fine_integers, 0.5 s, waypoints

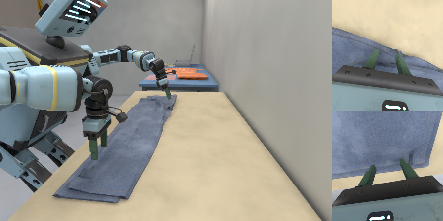R 412 -297 69, -9 0 -100, 2 -100 0, 68. L 600 346 77, 36 1 -93, 5 -100 1, 47. Base. Camera 683 -827 405, -8 94 -34, 100 9 -1
41152,-29651,6878,31355,269,-1361,6789,59977,34631,7743,-30822,-846,-5792,4705,0,0,0

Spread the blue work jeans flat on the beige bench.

39103,-38582,7221,31365,285,113,5488,61463,25479,8980,-31032,-233,-5044,4005,-11,-2,1
